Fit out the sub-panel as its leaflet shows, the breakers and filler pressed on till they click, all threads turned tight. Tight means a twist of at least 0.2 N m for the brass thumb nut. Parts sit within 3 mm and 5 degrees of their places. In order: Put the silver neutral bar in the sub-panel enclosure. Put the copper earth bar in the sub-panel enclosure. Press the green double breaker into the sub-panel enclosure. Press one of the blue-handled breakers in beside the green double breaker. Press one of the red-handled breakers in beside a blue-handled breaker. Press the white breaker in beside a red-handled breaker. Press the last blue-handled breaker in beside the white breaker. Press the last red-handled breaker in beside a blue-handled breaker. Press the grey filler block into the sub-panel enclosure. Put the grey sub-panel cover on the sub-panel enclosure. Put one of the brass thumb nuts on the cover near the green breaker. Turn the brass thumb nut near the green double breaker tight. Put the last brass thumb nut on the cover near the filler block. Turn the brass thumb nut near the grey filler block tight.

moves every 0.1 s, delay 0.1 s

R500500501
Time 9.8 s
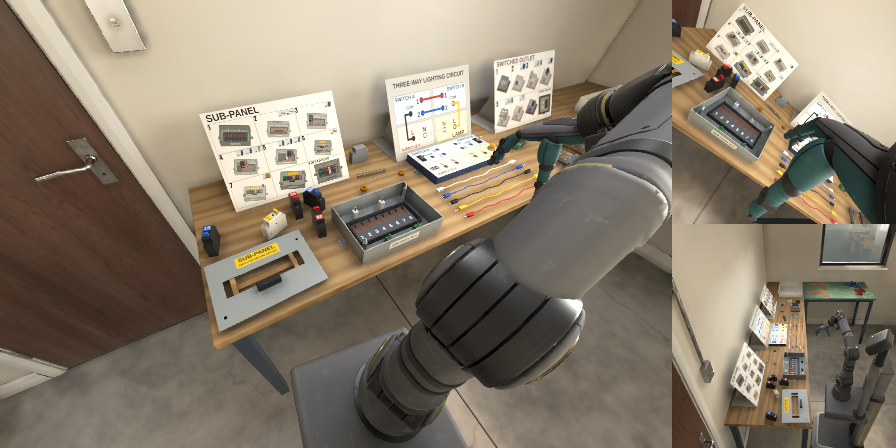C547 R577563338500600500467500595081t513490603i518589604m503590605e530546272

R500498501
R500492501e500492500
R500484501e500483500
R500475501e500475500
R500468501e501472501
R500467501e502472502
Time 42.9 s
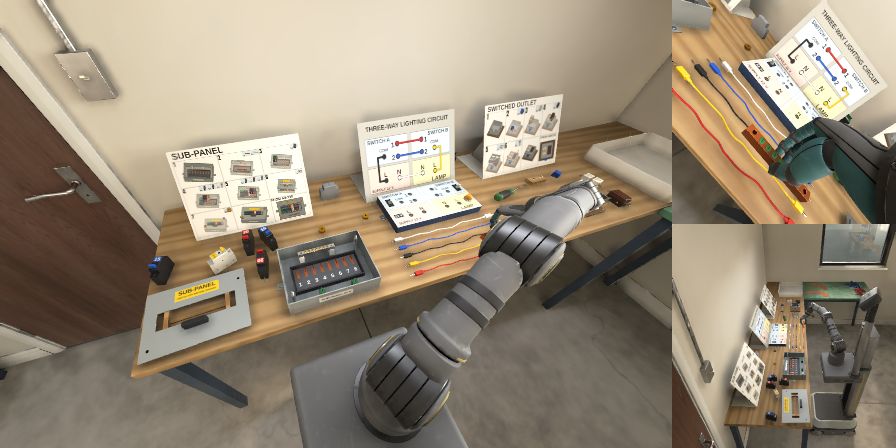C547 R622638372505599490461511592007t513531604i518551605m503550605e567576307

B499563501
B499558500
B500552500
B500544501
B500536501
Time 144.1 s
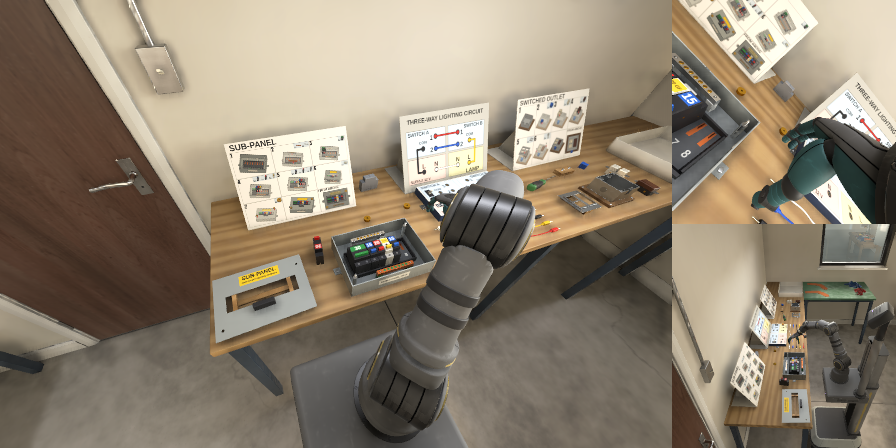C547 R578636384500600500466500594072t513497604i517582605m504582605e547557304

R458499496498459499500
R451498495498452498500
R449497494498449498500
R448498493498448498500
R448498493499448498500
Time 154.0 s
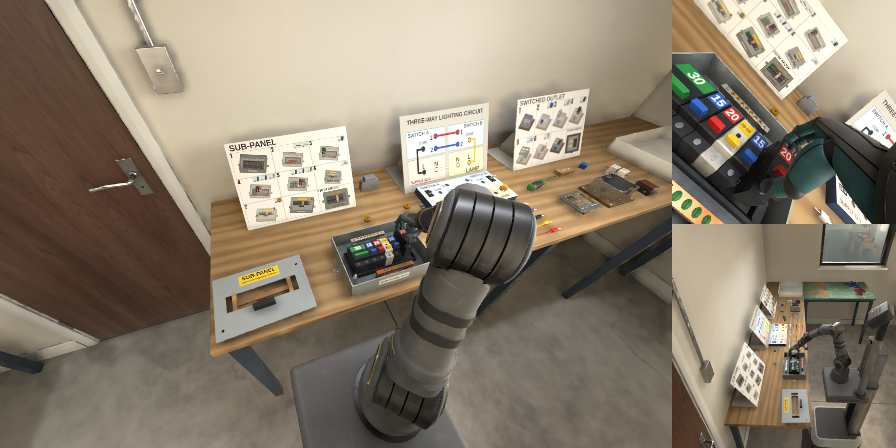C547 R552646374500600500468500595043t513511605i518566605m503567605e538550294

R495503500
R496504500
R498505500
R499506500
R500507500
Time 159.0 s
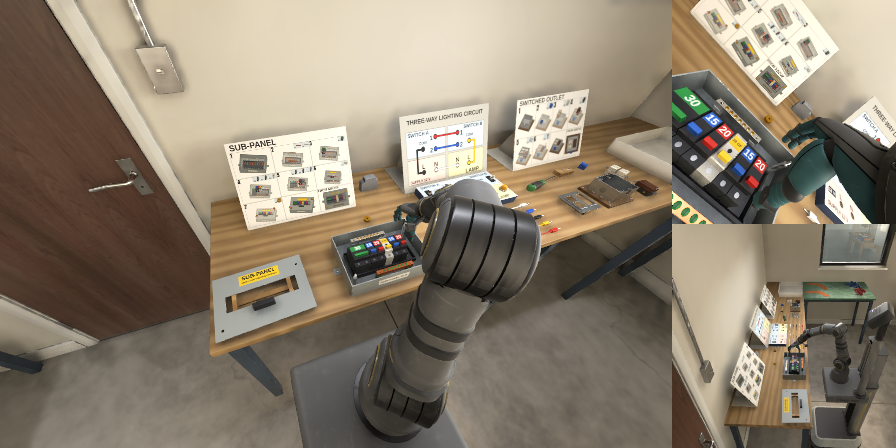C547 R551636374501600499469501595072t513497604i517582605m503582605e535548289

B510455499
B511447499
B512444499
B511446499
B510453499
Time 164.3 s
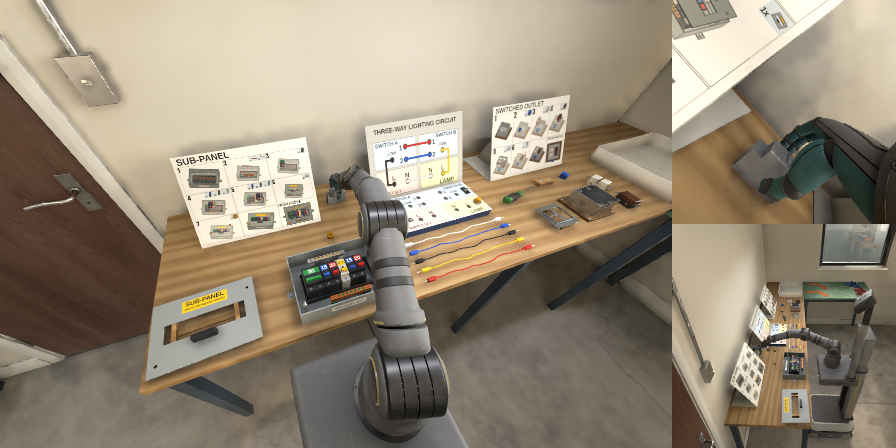C547 R500656438492598519463479591042t513512604i517566605m503566605e523588334

Rt500504500i500495500m500495500
Rt500504500i500495500m500496500
Ri500495500m500496500
Rt499504500i500495500m500496500
Rt499504500i500495500m500496500
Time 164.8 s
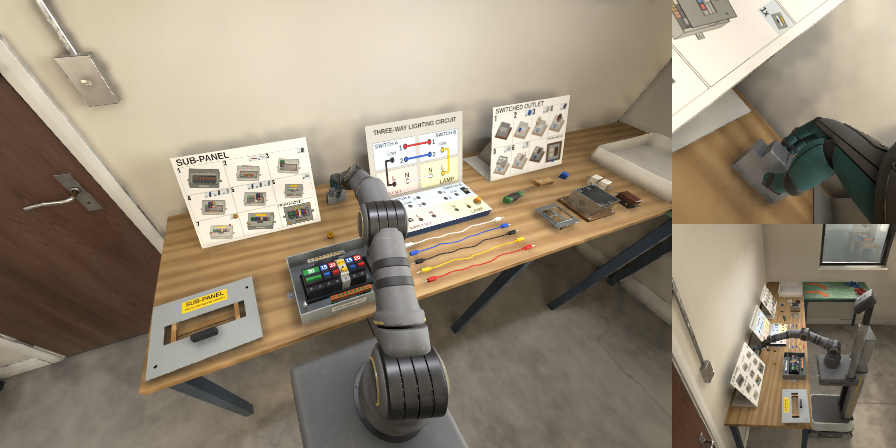C547 R500656438492598519463479591029t513518604i517559605m503559605e523588334

Rt500504500i500495500m500496500
Rt500504500i500495500m500496500
Rt500499500i501500500m500495500
Rt500504499i500497499m500499500
Rt501513497i500492498m500498499
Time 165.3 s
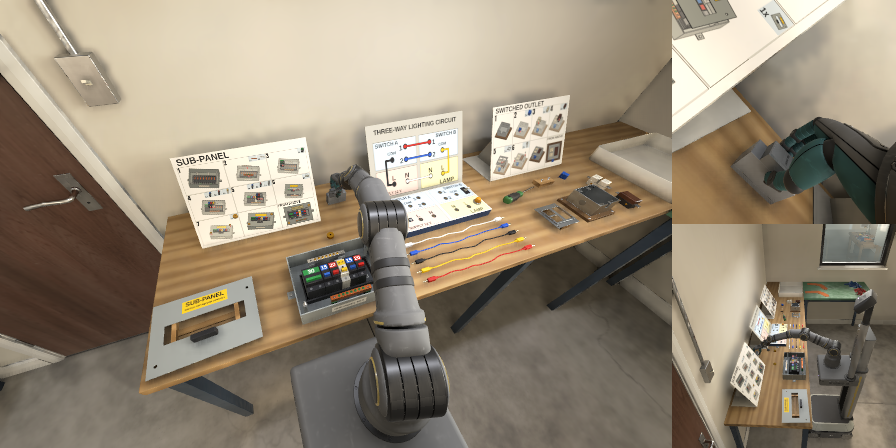C547 R500656438492598519463479591023t512519605i518555606m503554605e523588334

Rt502521494i499488496m500496498
Rt502521493i499487495m500494497
Rt502521493i499485495m501493497
hold
hold
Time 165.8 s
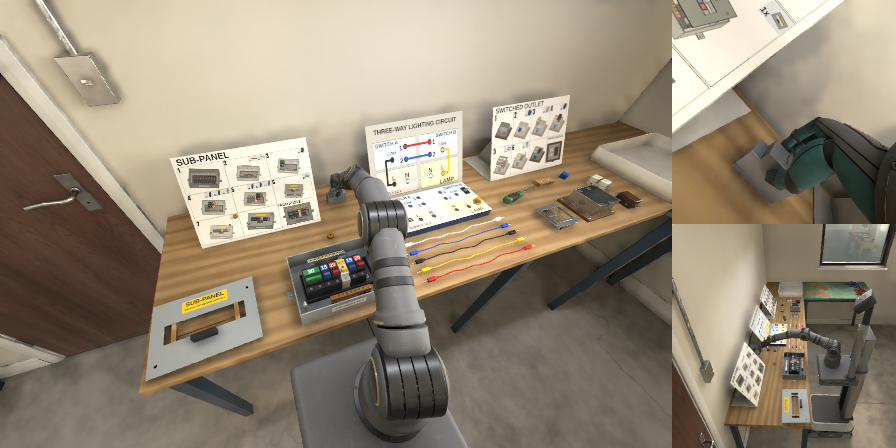C547 R500656438492598519463480591020t513522604i517554605m503555605e523588334

Rt503520494i500489497
hold
hold
Ri500488496
hold
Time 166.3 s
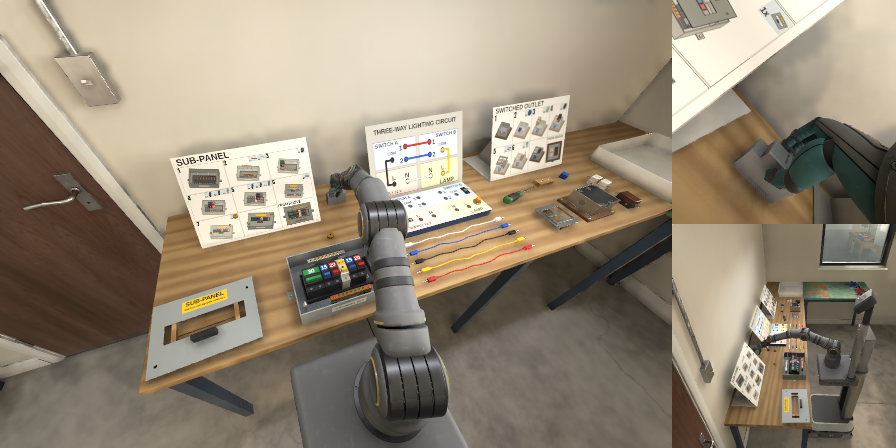C547 R500656438492598519463480591020t514523604i517555606m504555605e523588334

hold
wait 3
R501495499
R502490496500499501500
R506485487500495501500
R510482477500490500500
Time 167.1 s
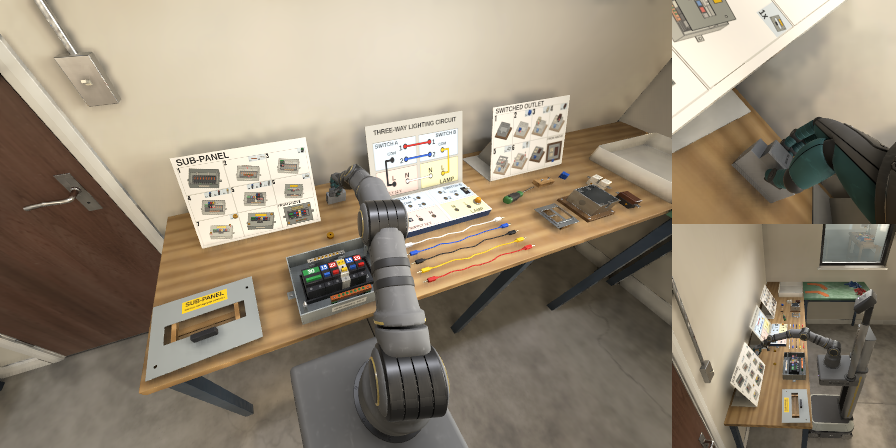C547 R500655438492598519463480591020t514522604i518554606m504555605e523587333

R516485463500481500500
R520490452500472500500e546472481
R521494449500463500500
R519497451501456501500
R518500455500452501500
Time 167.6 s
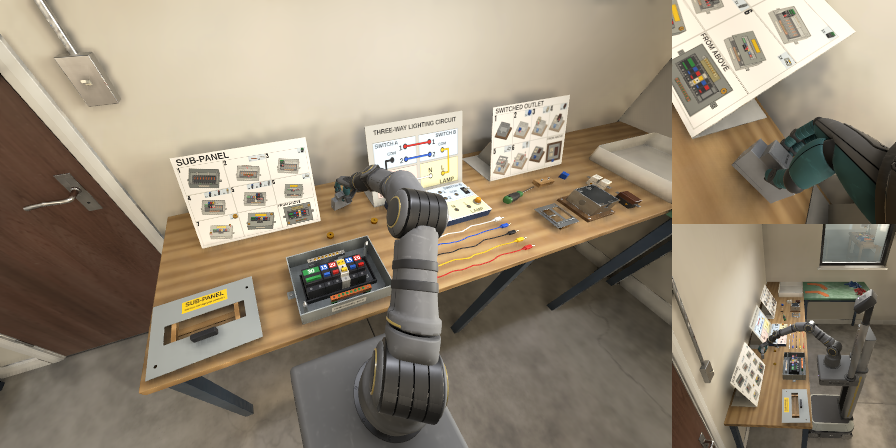C547 R506650424487598516439480577020t514522604i518554606m504555605e538576327

R517502459500451501500
R516505463499454500500
R514507467499461500500
R511510476499473500500
R507510484499485500500
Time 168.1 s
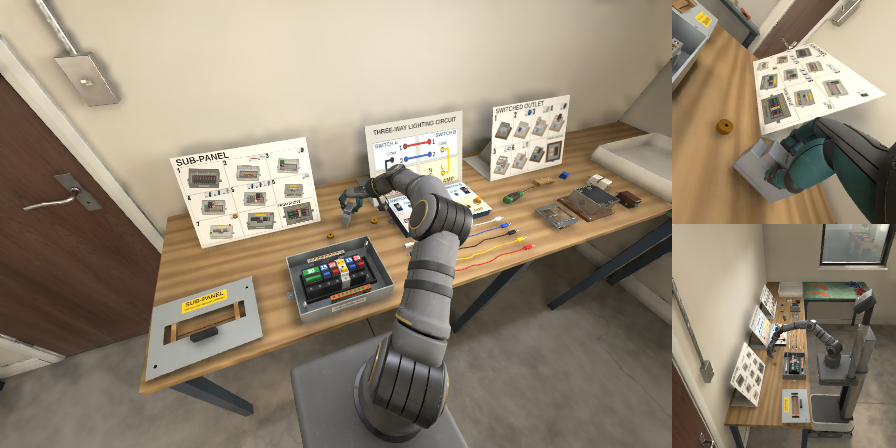C547 R511651408480598507407479530020t514522604i518554606m504555605e547582328

R504507492
R502504496
hold
hold
hold
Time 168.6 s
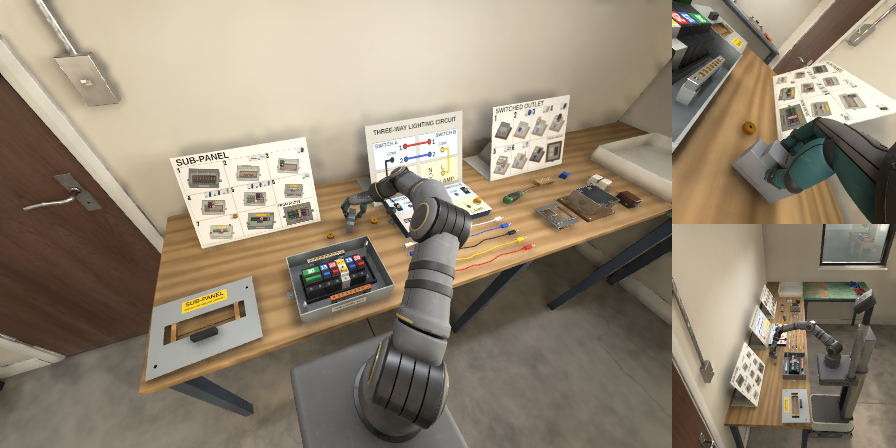C547 R514654403479598503403479513020t514522604i518554606m504555605e549584329

hold
R499501500
R499502500
R499504500
R500505500
R500505500
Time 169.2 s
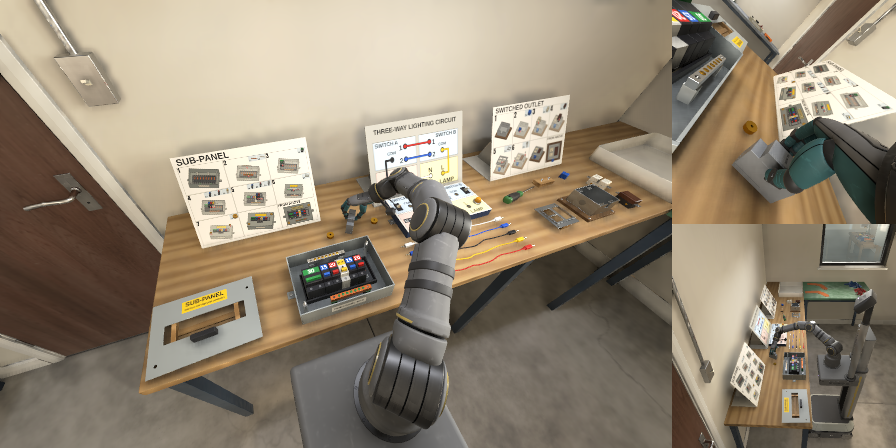C547 R514655403479598502403479513020t514522604i518554606m504555605e549585329

R500505500
R500504500
hold
hold
R500500500
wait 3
R500500500
hold
Rt501512497i500493498m500496499
Rt500502500i500499500m500499500
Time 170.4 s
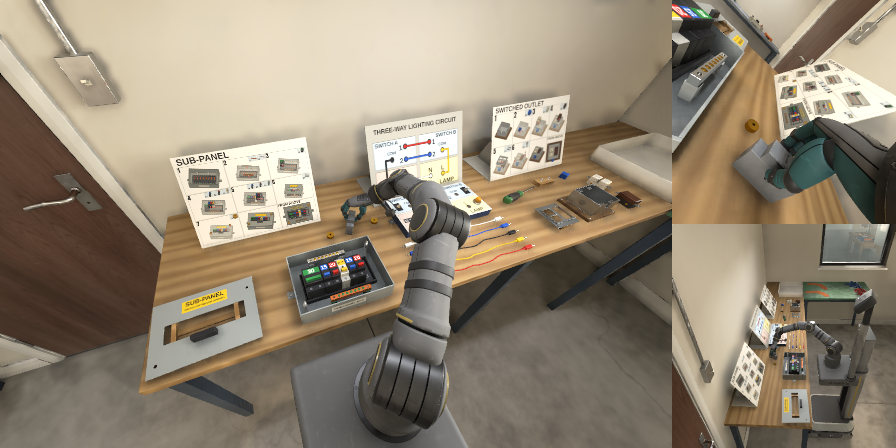C547 R514656403479598503403479513021t514521605i518555606m504555605e549585329

Rt500499500i500501500m500501500
Rt500499500i500501500m500502500
Rt500498500i500502500m500502500
Rt500498500i500502500m500503500
Rt500493500i500509500m500507500
Rt500490500i500512500m500511500
hold
Rt499495500i500505499
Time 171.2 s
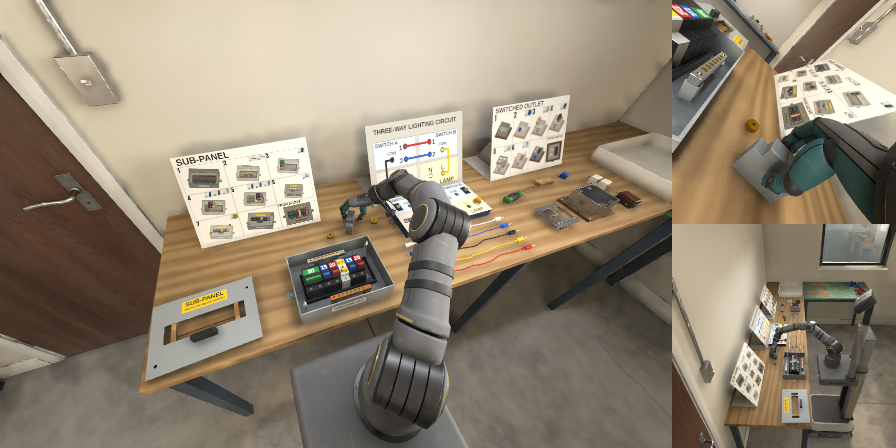C547 R514656403479598502403479513036t513515605i518564606m504563605e549585329

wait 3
R500499500
hold
hold
R500498500
R500494500
R500485500
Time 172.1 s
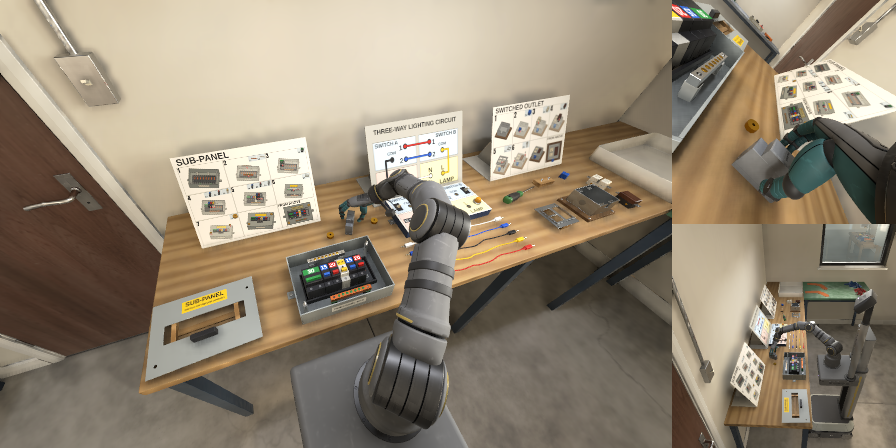C547 R514656403479598503403479513046t513510605i518569605m504569605e549585329

R500471500
R500457499
R501447496
R503448492
R505460486
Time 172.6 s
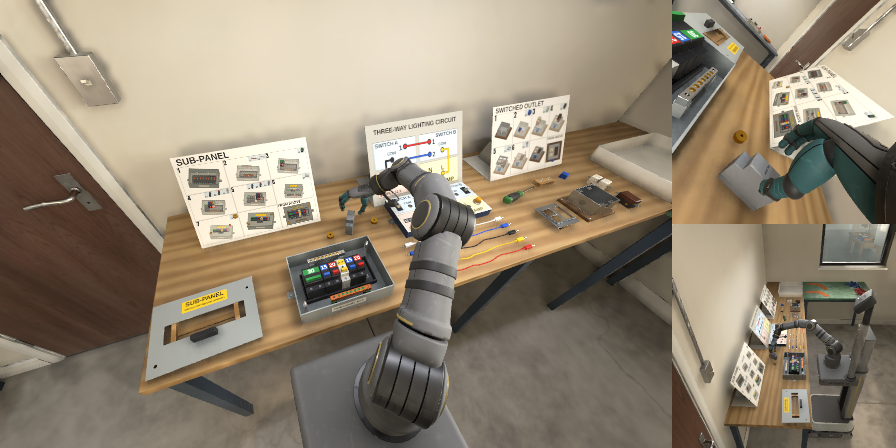C547 R514646403480598503403479513046t513510605i518569605m504569605e548579326

R506476484500499500500
R504489487
hold
hold
hold
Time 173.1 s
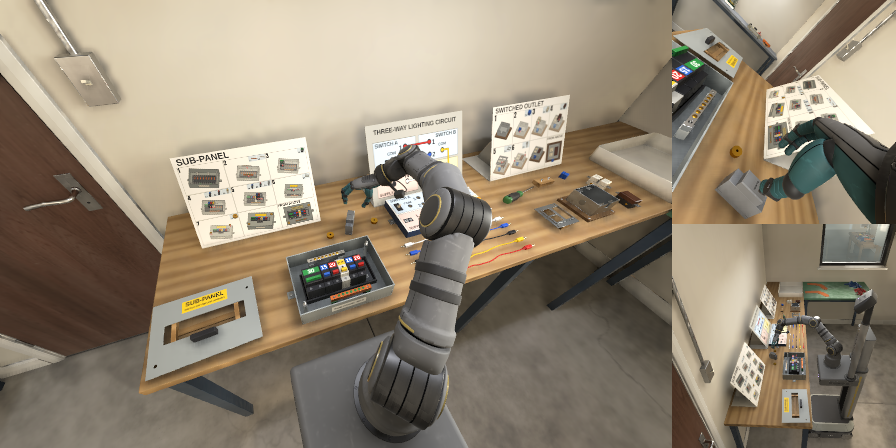C547 R515633398480598503403479512046t513510605i518569605m504569605e548572321

hold
B495504500
B484513500
B471524500
B462531501
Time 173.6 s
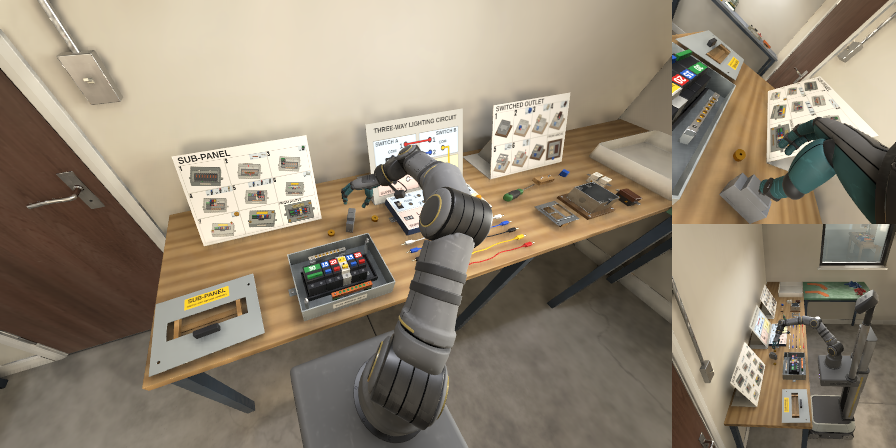C548 R515634397479598502403479512046t513510605i518569605m504569605e549572321

B458534501
B460533501
B467527500
B478518500
hold
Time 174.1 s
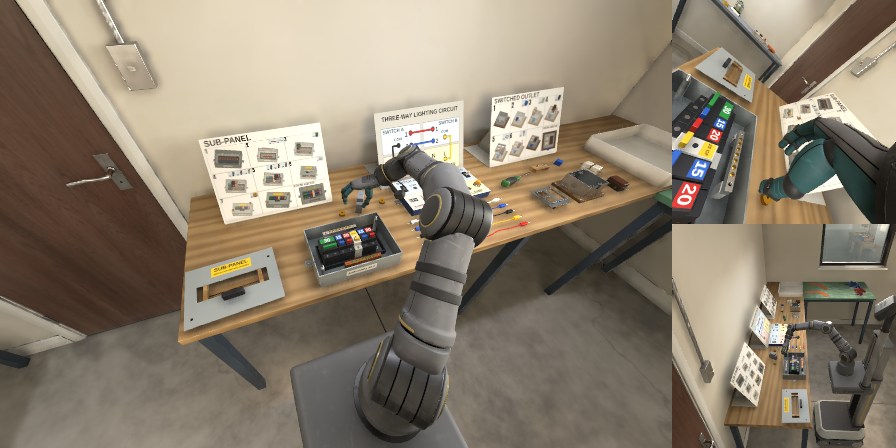C547 R516633398480598503403480512046t513510605i518569605m504569605e549572323

hold
hold
hold
hold
hold
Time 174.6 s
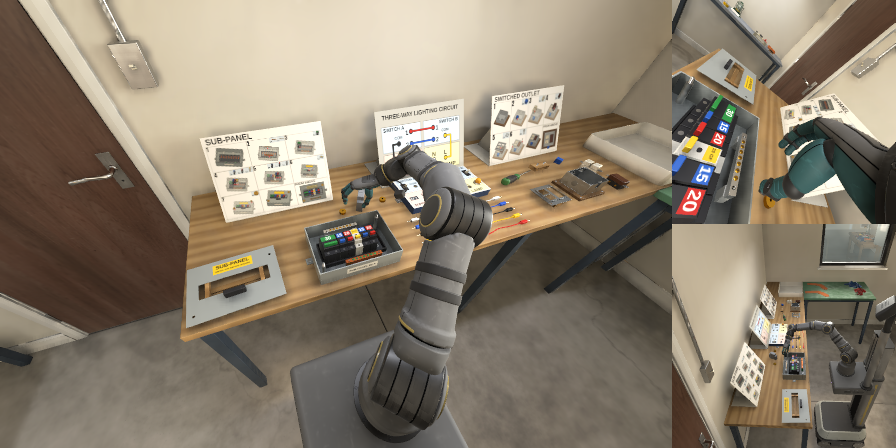C547 R515633397480598503403479512046t513510605i518569605m504569605e548572321

hold
R501500505500508499500t500497500i500502500m500503500
R503500511499518498500t500492500i500508500m500508500
R505499520499532496500t500487500i500512500m500513500
R506499526498542495500
R507499531497549494500
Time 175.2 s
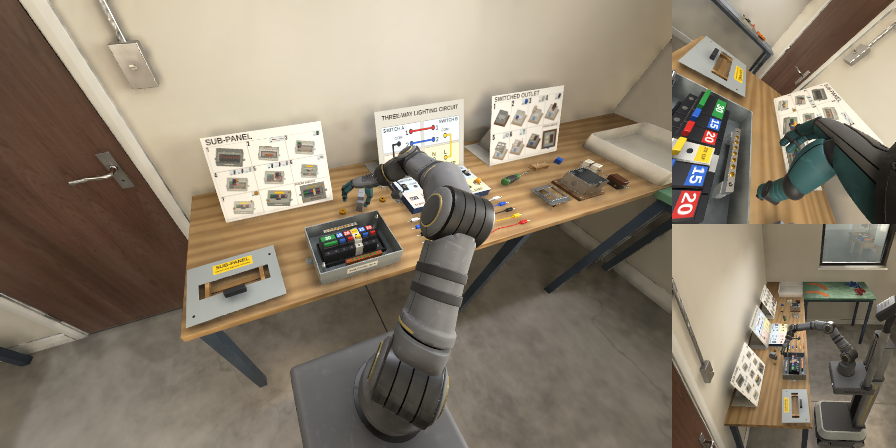C547 R516633400482598505406482528060t513503605i518576605m504576605e548569319

R508500533496552494500
R508500534495553495500
R508499535495554496500
R508499535495554496500
R508498536495553497500
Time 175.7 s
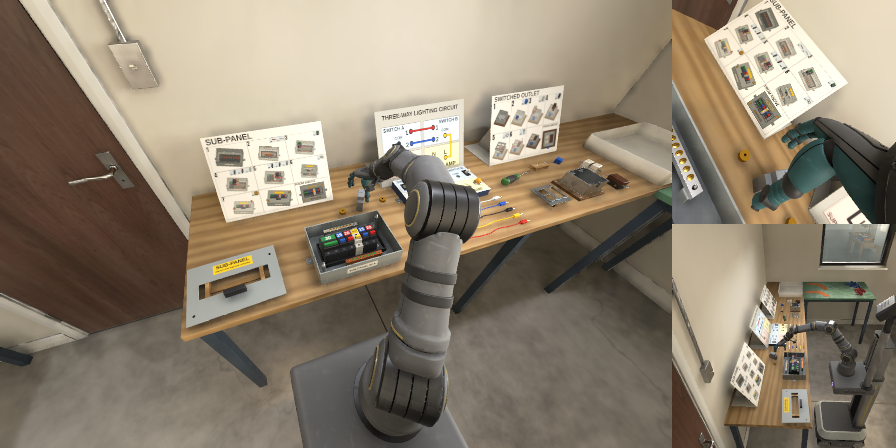C547 R520634414495600506446492584072t512496605i518581605m504582605e537563317

R508498537496549498500
R508500537496544498500
R507509534498531498500
R506519529499518498500
R504528520500508499500
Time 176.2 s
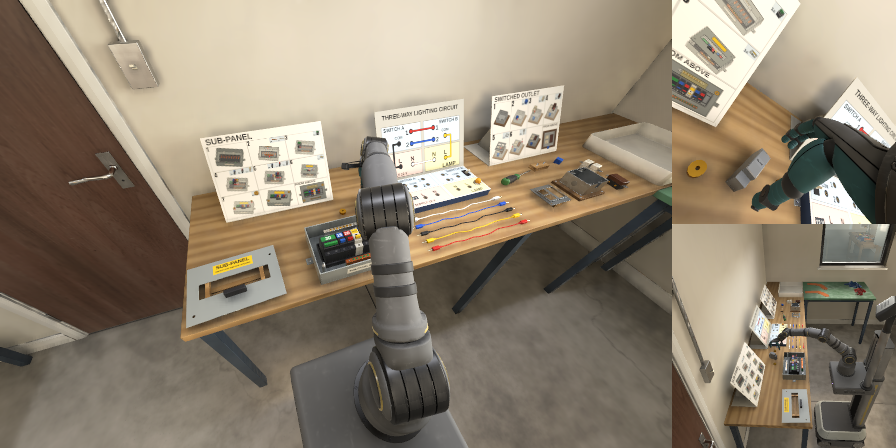C547 R523634426499600500505500600072t512496605i518581605m504582605e520572325

R503530511
R501523504
hold
hold
hold
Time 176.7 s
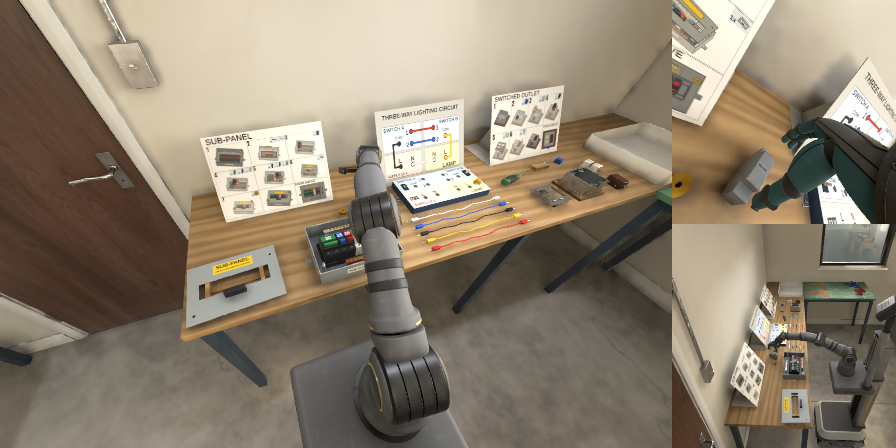C547 R525644433500600500516500599072t512496605i518581605m504582605e519581330

hold
hold
R500504500t500504500i500493500m500494500
R499509500t500510500i500488500m500489500
R498519500t500511500i500487500m500488500
R498525501t500510499i500494500m500488500
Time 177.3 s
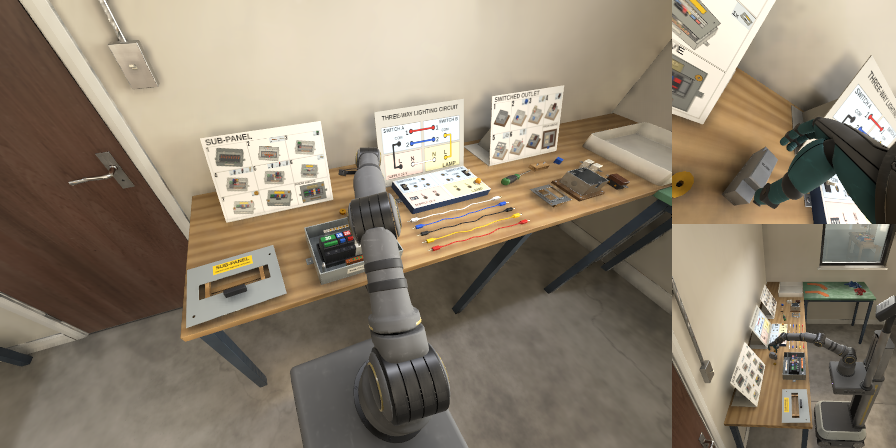C547 R524645433500600500516500599063t513500605i518575605m504577605e518582330

R499526500t500509499i500495500m500495500
R500520500t500503500m500496500
R501513499t500499500i500499500m499500500
Rt501516498i499490499m500493499
Rt503533492i499480496m500488497
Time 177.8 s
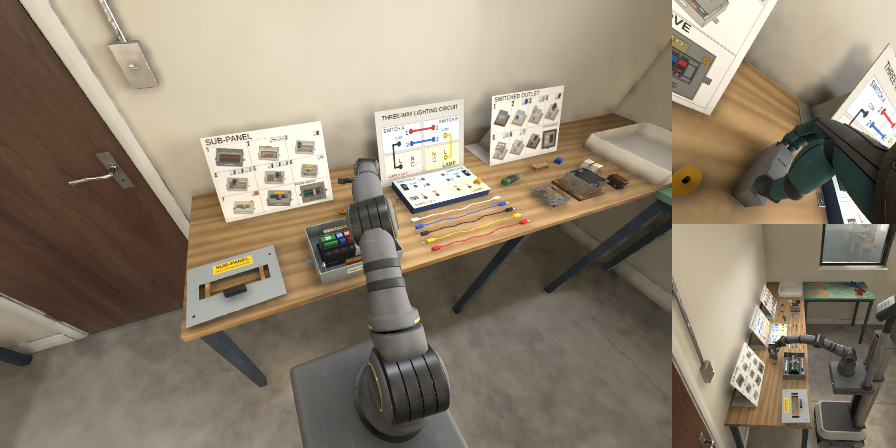C547 R524654433500600500516500599046t513509604i518568605m504567605e518585332

R500501500t504544484i499473492m500484495
Rt503539487i499476494m500486496
Rt503535490i499478495
Rt502528493i500482496m500489498
Rt501521496i500487498m500492499
Rt501516498i500491499m500494499
Rt501512498i500493499m501495499
Rt500509499i500495500m501496500
Rt500507500i500496500m500497500
Rt500510499i500495499m500496499
Rt501516498i500491499m500494499
R500496500t501523496i500486498m500492499
R500486500t501526494i499485497m500491498
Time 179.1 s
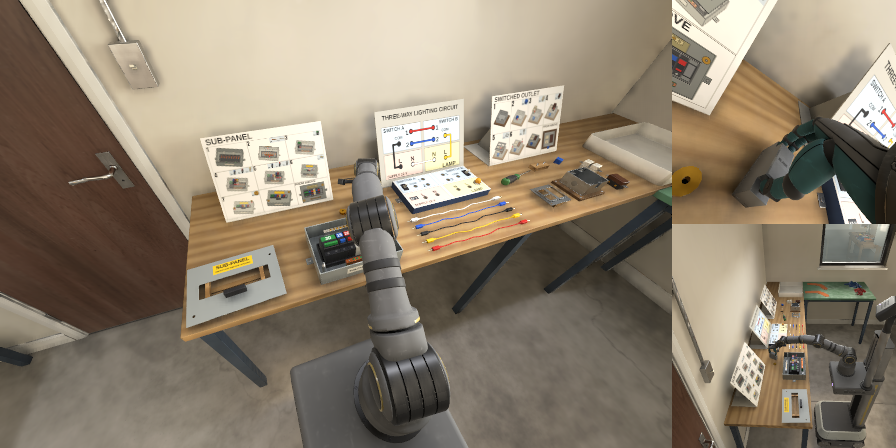C547 R524654433500600500516500599043t513510605i518566605m503566605e518585332

R500469500t501525495
R500451500t502522496i499487498
R501440499t501520496i500488498m500492498
R501435497500499500500t501518497i500490498m500493498
R505443487500496500500t501516498i500491499m501494499
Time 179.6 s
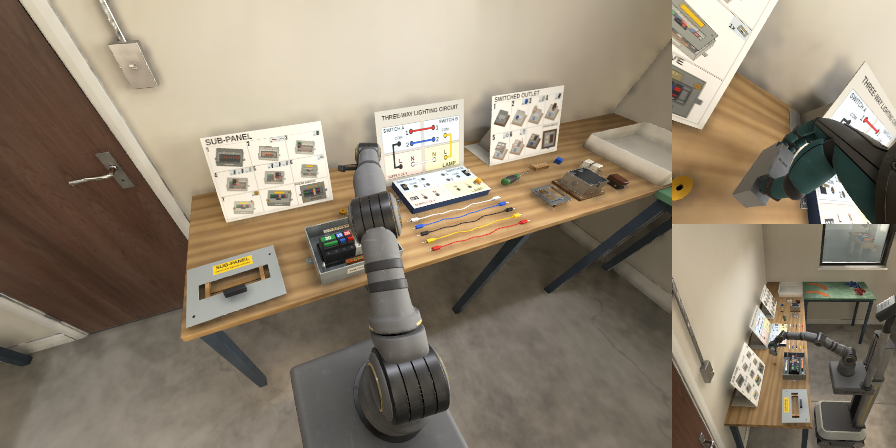C547 R524639433500600500516500599043t512511604i518566605m503566605e518581330

R508458472500491500500t501514498i500492499
R512476455500485500500m500495499
R515489443500481500500i500492499
R516496436499478500500t501515498i500491499m500494499
R516499433499477500500t501517498i500490499m500493499
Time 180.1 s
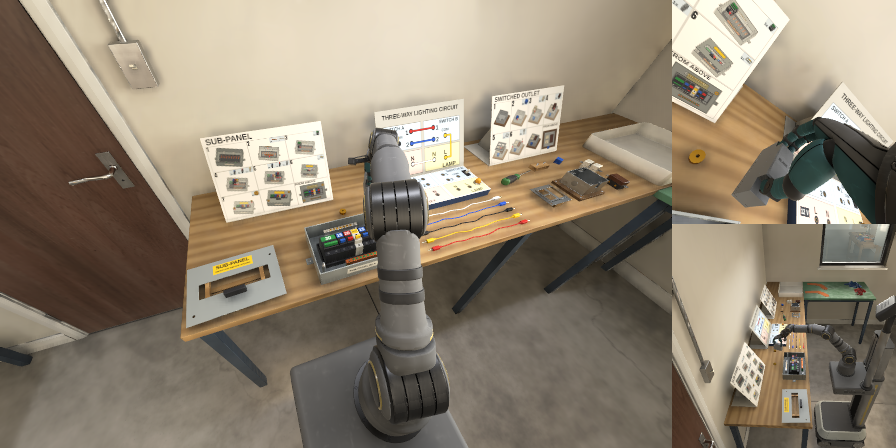C547 R527626421500600501502499600043t512510604i518566605m503566605e523564318

R516500433499478500500t501518497
R516501435500479500500
R515505442500483500500t501517497
R512512452499488500500t501516498
R509526466
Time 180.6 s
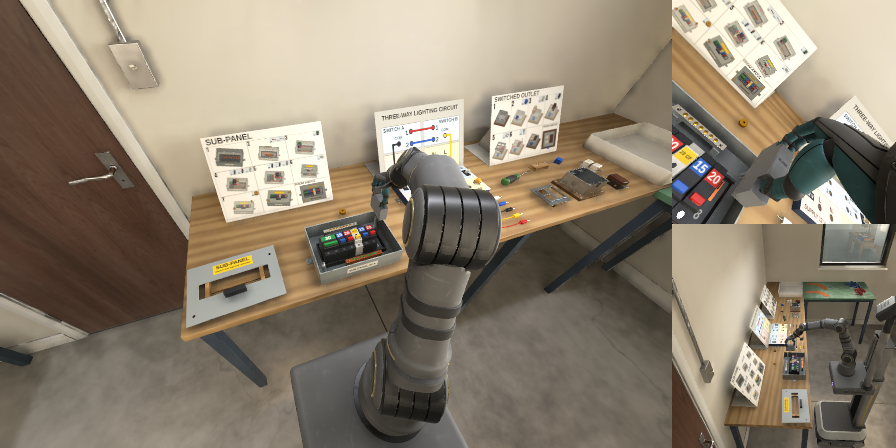C547 R534626395500600501473499596043t512511604i518566605m503566606e532551298

R505542480t501515498i499491498
R503550490
R501547496i499491499m500494498
R501534499e504507516
R501519500t501517498
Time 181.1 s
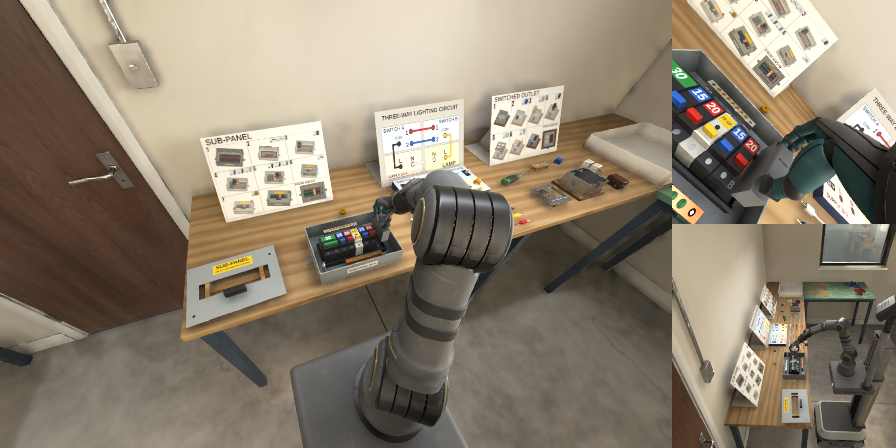C547 R536641386500600500467500594043t512510604i518566605m503566606e535551298

Rt501518497i500489498m501493498
Rt501519497
R500500500
Rm500493499
hold
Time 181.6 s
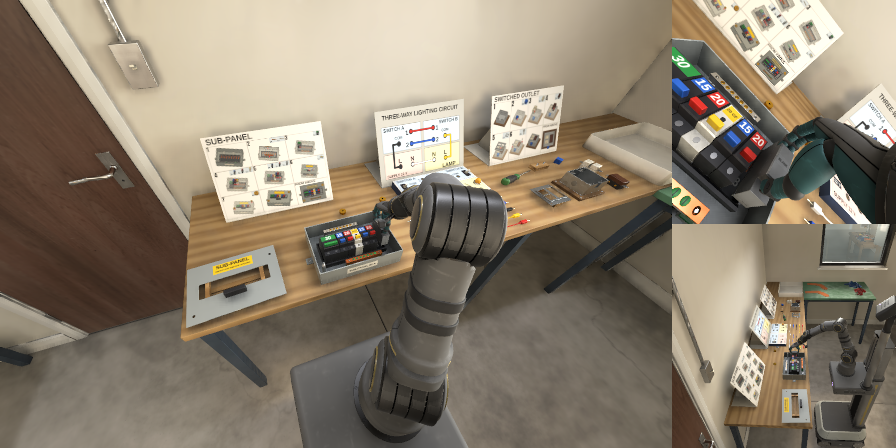C547 R536646385500600500467500595043t512511604i518566605m504566605e535552300

R498500500
R497501500
R495501500
R494502500
R494502500500500501500
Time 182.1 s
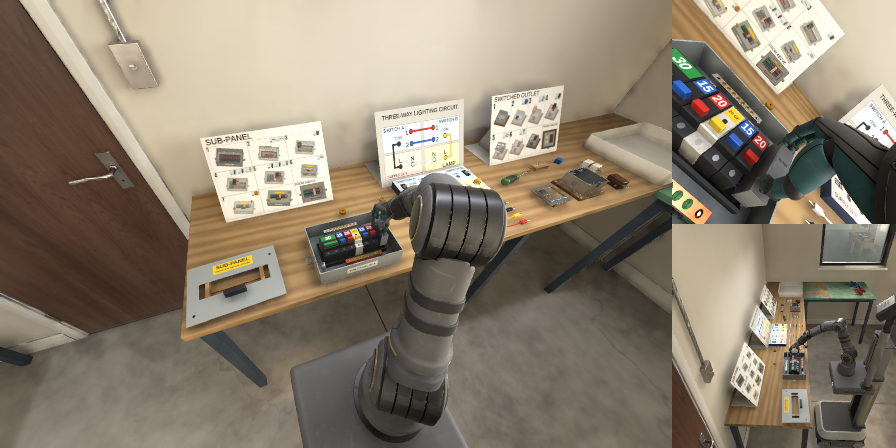C547 R535646385500600500467500595043t512511604i518566605m504566605e535552300

R494503500
R496505500t501518498
R498506500
R500507500
R500507500
